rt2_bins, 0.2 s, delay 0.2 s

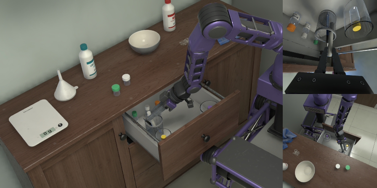R 369 -417 146, 43 -56 -71, 79 62 -1, 15. Camera 1213 489 1372, -50 -56 -66, -68 73 -11

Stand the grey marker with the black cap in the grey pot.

0 129 128 123 128 128 128 226
